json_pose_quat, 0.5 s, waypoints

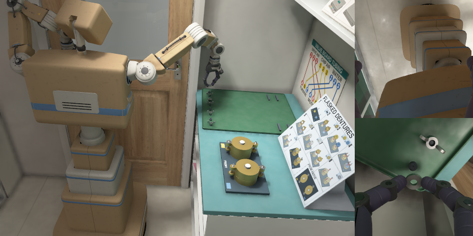R 394 -601 62, 7 5 -100, -51 86 0, 16, tips 0 -17 146, 0 16 146. L 185 129 172, 0 0 -100, 0 -100 0, 126, tips 0 75 146, 0 -74 147. Base. Camera -1175 -480 895, 82 3 -57, 7 -100 4
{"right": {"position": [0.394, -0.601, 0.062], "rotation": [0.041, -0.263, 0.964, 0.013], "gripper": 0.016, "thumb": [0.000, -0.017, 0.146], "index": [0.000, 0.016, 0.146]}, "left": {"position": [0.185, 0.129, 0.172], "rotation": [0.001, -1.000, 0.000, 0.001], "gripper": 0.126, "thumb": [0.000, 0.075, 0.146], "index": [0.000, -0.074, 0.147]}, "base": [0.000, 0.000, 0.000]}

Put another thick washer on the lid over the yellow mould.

{"right": {"position": [0.201, -0.666, 0.088], "rotation": [0.035, -0.439, 0.898, 0.019], "gripper": 0.002, "thumb": [0.000, -0.010, 0.144], "index": [0.000, 0.007, 0.143]}}
